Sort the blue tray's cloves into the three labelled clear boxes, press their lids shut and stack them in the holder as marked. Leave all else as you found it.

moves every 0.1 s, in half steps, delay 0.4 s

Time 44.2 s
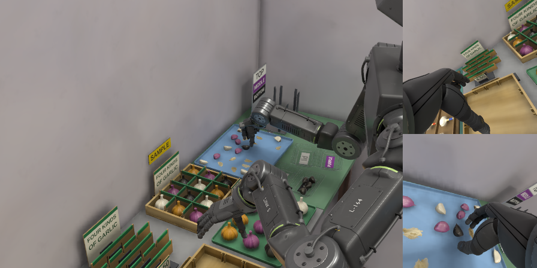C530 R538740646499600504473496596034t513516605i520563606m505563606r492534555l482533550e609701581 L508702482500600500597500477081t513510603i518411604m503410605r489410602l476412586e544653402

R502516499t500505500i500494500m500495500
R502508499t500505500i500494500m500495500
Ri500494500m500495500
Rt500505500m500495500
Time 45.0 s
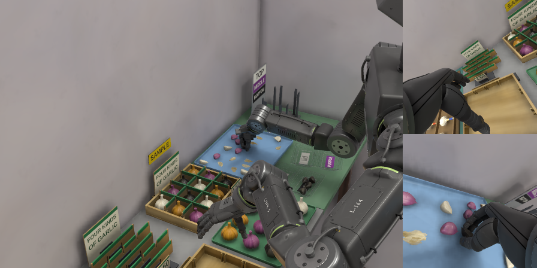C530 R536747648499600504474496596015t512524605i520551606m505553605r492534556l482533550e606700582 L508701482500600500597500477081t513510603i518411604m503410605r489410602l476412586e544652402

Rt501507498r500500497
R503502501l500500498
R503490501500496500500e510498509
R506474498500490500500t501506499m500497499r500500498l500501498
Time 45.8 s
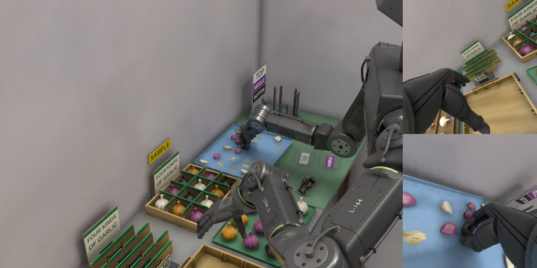C530 R535746648499600504472496596013t512525604i520550606m505552606r492534553l482533547e606700582 L507702482500600500597500477081t513510603i518411604m503410605r489410602l476412586e544653402

R571492391497452499500
R575498385497452499500
R575500385497452499500i499496499r500501499
R575500385497452497500
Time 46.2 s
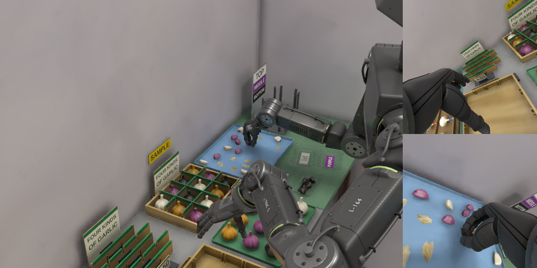C530 R541739640499600504455496589013t513525604i520550606m506552606r492534551l482534546e616702582 L508701482500600500597500477081t513510603i518411604m503410605r489410602l476412586e544652402

R575500385497452497500
R575500385497450497500e615452488
R575500385497450499500e610444492
R574502388497452499500e601438496
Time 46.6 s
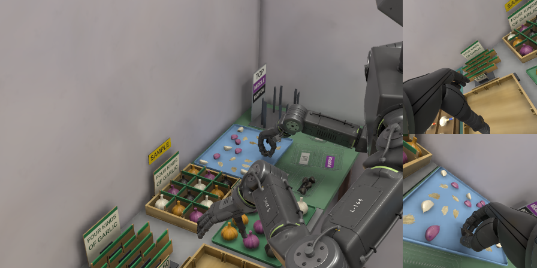C530 R553738620499600503431497573013t513525604i520550606m506552606r492534551l482534546e638701576 L508701482500600500597500477081t513510603i518411604m503410605r489410602l476412586e544653402

R567512397497454499500
R555524416497456499500t501504499i499497499m500498499
R537532445497464499500t500501500i500499500m500499500
R521534472497474499500t500499500i500501500m500501500
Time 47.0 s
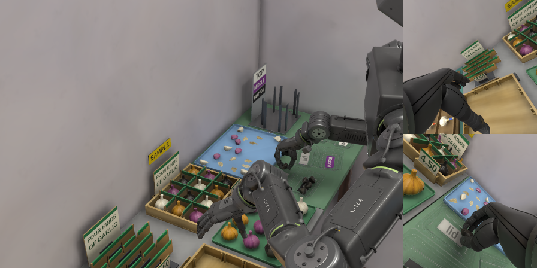C530 R566738600499600502413498549013t513525605i520550606m506552606r492535550l482534546e658694572 L508702482500600500597500477081t513510603i518411604m503410605r489410602l476412586e544653402

R509524490497484499500t500499500i500502500m500502500
Rt500498500i500502500m500502500
R502504499t500498500i500503500m500503500
Rt500497500i500506500m500504500r500500502l500500501
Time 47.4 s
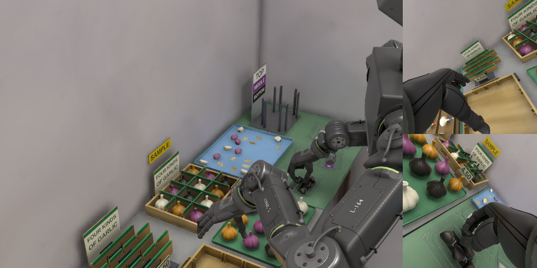C530 R574742587500600501404499527014t513524605i520550606m506552606r492535550l482534546e670685573 L508701482500600500597500477081t513510603i518411604m503410605r489410602l476412586e544653402

Rt500498500r500499503
Rt500499500
R501490502500498500500l500500501
R499478503500492500500r500500502l501499502
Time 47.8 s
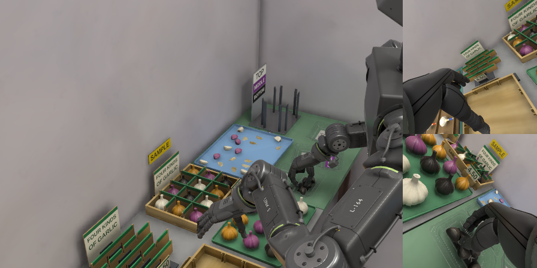C530 R575745586500600500402500522019t512522605i520553606m506555606r492535551l482534546e670683576 L507702482500600500597500477081t513510603i518411604m503410605r489410602l476412586e544653402

R489468511501482502500t500495500i500505500m500505500l501499502
R478466525499472503500t500494500i500506500m500506500l500499502
R462474538499462503500l500500501
R448484551499458503500l500500501
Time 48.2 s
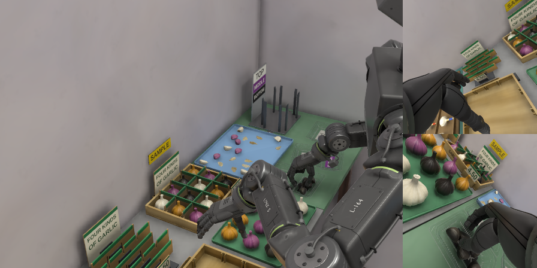C530 R575744586500600500402500522024t512521605i520557606m506557606r492534553l482534547e670683577 L507702482500600500597500477081t513510603i518411604m503410605r489410602l476412586e544653402

R440494558499456503500
R437498562499456503500
R437498562499456503500
R439498561499456503500
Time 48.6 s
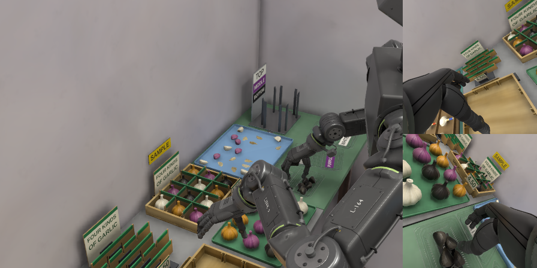C530 R569739592499600500400499500035t512515605i520563606m506563606r492534555l482533550e665677596 L508701482500600500597500477081t513510603i518411604m503410605r489410602l476412586e544653402

R442498562499456503500e402442577
R444500563502458504500
R452498551500466504500
R463498535500472504500
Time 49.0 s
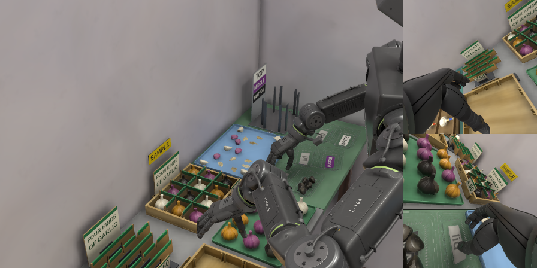C530 R559739601498600499403498477036t512515605i520563606m506563606r492534555l482533550e652668614 L507702482500600500597500477081t513510603i518411604m503410605r489410602l476412586e544653402

R479498518499482503500
R490498507
hold
hold
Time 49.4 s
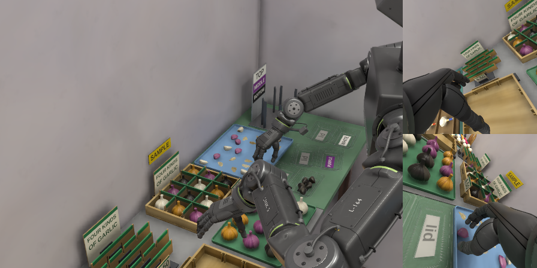C530 R549739611497600498411497455036t512515605i520563606m506563606r492534555l482533550e637662624 L507702483500600500597500477081t513510603i518411604m503410605r489410602l476412586e544653402

hold
hold
hold
R503498497
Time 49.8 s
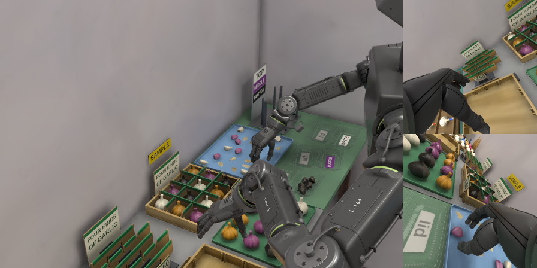C530 R547739613496600498414496449036t512515605i520563606m506563606r492534555l482533550e634665623 L508701482500600500597500477081t513510603i518411604m503410605r489410602l476412586e544653402

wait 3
R496506491t500505500i500495500m500495500
R490514482t501505499i500497499m499497499
R486526478t501507499i500496499m499497499r500500498l500500498
R488534477t500504500i500495500m500496500r500500501l501500500
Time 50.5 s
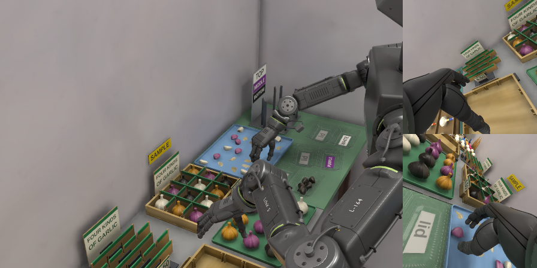C530 R547739613496600498414496449036t512515605i520563606m506563606r492534555l482533550e635665623 L508701482500600500597500477081t513510603i518411604m503410605r489410602l476412586e544653402

R491532484m500496500l500500501
R498528490t500502500i500496500m500496500l500500501
R500516496t500504500i500494500m500495500
R502508499i500494500m500495500
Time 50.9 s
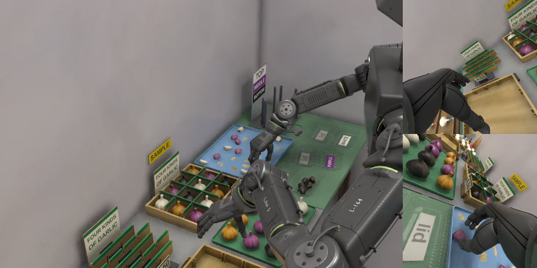C530 R545742610496600498414496449026t513521604i520559605m505560605r492534554l482533549e633668622 L508701482500600500597500477081t513510603i518411604m503410605r489410602l476412586e544653402

Rt500503500i500495500m500495500
R502500499t500504500i500494500m500495500
Rt500499500i500497500m500499500
R502502499t500504499i499497499m500498499r500500499l500500499
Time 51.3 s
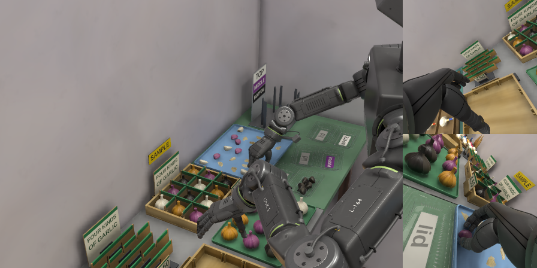C530 R545747609496600498414496449017t513524604i520553606m505554605r492534556l482533550e632672619 L508701482500600500597500477081t513510603i518411604m503410605r489410602l476412586e544653402

Rt500505499r500500497l500500498
Rt500507499i499497499m500497499
Rl500500498
R502500499r500500498l500500498
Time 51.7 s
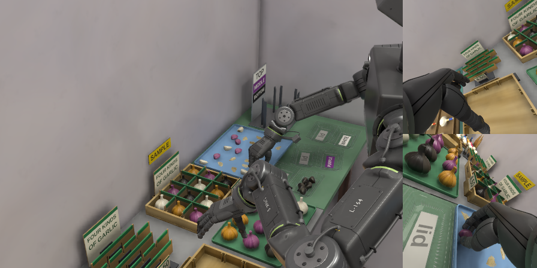C530 R545747609496600498414496449013t513524605i520549606m505551606r492534556l482533550e632672619 L508702482500600500597500477081t513510603i518411604m503410605r489410602l476412586e544653402

R502490499500502500500
R504476500500508500500
R520458502500518500500i500496499r499501499l500501499
R541448504500526500500
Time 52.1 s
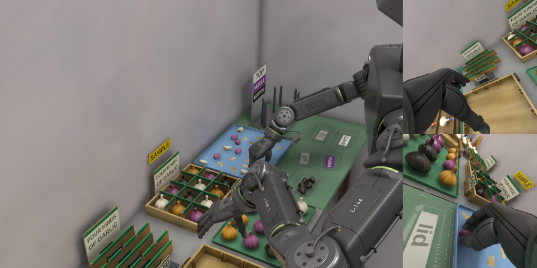C530 R545747609496600498414496449012t513525605i520549606m505551605r492534553l482533548e632672619 L508701482500600500597500477081t513510603i518411604m503410605r489410602l476412586e544653402

R575458507499534498500
R601476507499538498500
R617490504499538498500
R623496504499536498500e608464467
